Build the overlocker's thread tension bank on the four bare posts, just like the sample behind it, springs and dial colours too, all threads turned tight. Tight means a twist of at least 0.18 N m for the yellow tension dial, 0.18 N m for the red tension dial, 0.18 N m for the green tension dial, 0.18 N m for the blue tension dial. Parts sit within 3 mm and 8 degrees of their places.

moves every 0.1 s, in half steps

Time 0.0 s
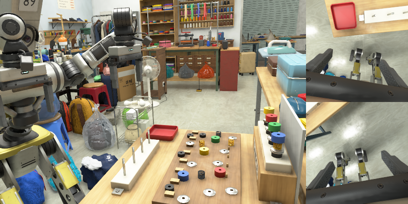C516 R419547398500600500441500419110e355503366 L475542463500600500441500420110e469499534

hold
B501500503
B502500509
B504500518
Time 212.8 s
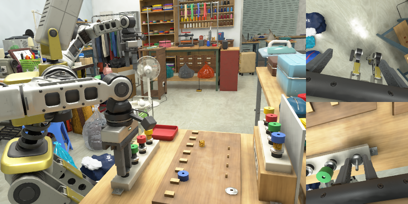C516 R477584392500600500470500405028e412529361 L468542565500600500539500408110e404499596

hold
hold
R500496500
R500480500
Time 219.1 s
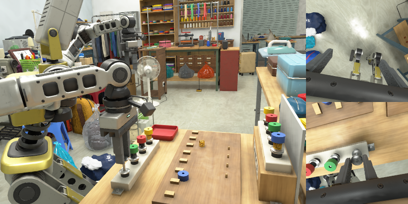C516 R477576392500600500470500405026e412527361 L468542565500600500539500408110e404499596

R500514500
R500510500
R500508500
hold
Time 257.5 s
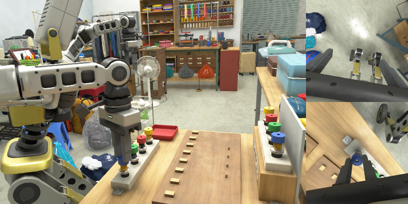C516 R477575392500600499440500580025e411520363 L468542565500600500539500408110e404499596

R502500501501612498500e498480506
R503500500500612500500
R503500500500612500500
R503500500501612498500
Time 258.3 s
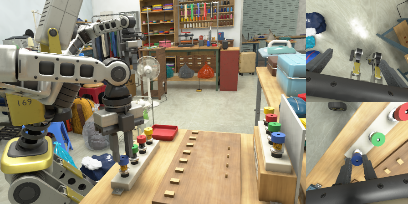C516 R477575392500600500585500552025e410508367 L468542565500600500539500408110e404499596

R501500498500612500500e500502500
R501500498500612500500e500496503
R500500500500616500500e499498502
R502498501500616500500
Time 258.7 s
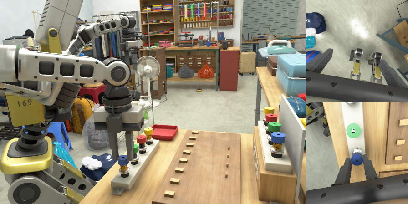C516 R477575392500600500596500472026e410508367 L468542565500600500539500408110e404499596

R501500498500606500500e501478508
R501500498500568500500
hold
hold
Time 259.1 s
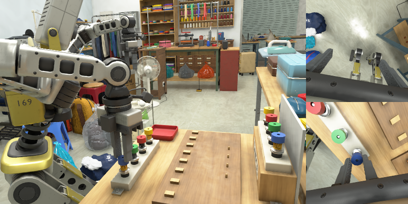C516 R477575392500600500578500437026e411505369 L468542565500600500539500408110e404499596

hold
R503500500500464500510
R503500500500426500508
R501500498498408499500e498530487
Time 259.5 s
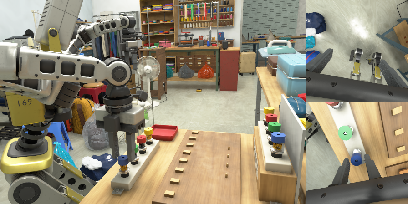C516 R477575392500600500595500467034e411507368 L468542565500600500539500408110e404499596

R498500499500408500500
R497500500500408500500
R499500502500408500500e499528489
R500500500500408500500
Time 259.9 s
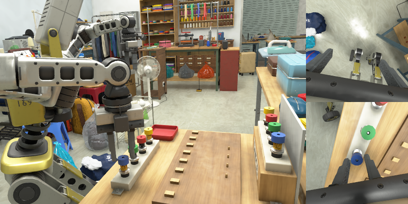C516 R477575392500600500593500535034e410513365 L468542565500600500539500408110e404499596

R500500500500422500465
R500500500500494500500
R500500500500568500500e500484506
R500500500500604500500
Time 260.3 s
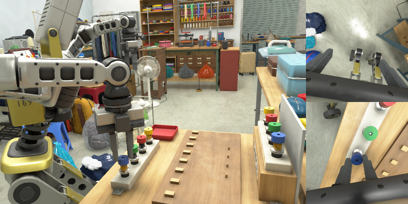C516 R477575392500600500594500535026e410513365 L468542565500600500539500408110e404499596

R500500500500612500500
R500500500500614500500e500470513
R500500500500608500500
R502500501500568500500
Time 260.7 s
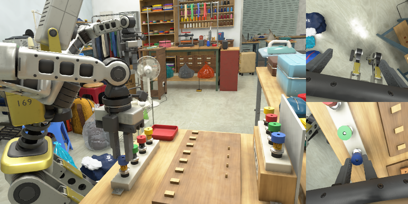C516 R477575392500600500587500451026e410507368 L468542565500600500539500408110e404499596

R500500500500526500500
hold
R501500498
R501500498500508500500
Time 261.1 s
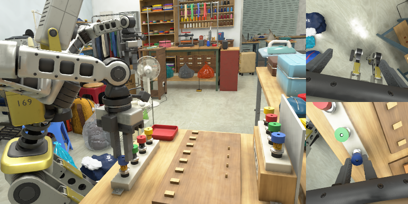C516 R477575392500600500585500447026e410506368 L468542565500600500539500408110e404499596

R501500498500540500500
R501500498500570500500e499482510
R502500501500554500500
R503500500500522500500
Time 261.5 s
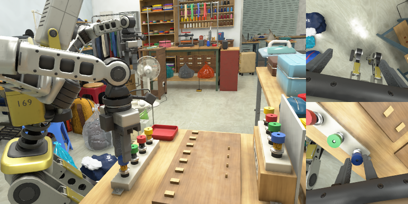C516 R477575392500600500562500421027e411503370 L468542565500600500539500408110e404499596

R501500498
hold
R501500498500502500510
hold
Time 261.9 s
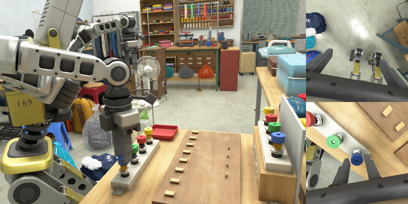C516 R477575392500600500561500421036e411503370 L468542565500600500539500408110e404499596

hold
hold
R499498502
R499484502
R500466500500500500533
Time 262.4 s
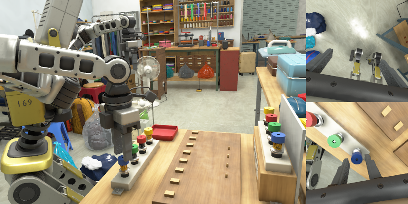C516 R477572392500600500561500420036e411503370 L468542565500600500539500408110e404499596

R500440500e487500502
R500418500e490516494
R500414500e494510495
R500422500e500498500
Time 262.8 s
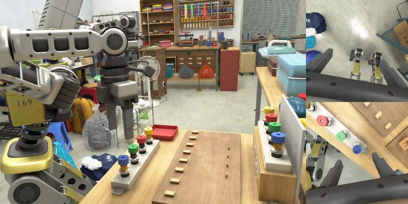C516 R477556392500600500561500420069e408504370 L468542565500600500539500408110e404499596

R500442500500500500500
R500466500
R500484500
hold
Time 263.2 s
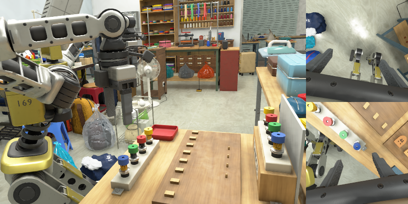C516 R477549392500600500561500420069e409502371 L468542565500600500539500408110e404499596

hold
hold
hold
hold
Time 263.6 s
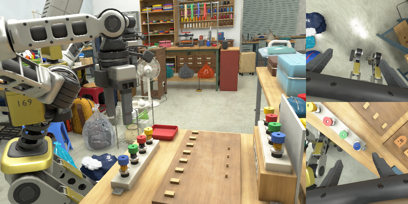C516 R477549392500600500561500420069e409502371 L468542565500600500539500408110e404499596

hold
hold
hold
hold
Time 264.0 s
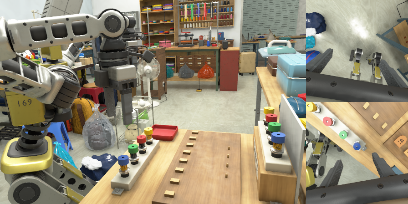C516 R477549392500600500561500420069e409502371 L468542565500600500539500408110e404499596

done
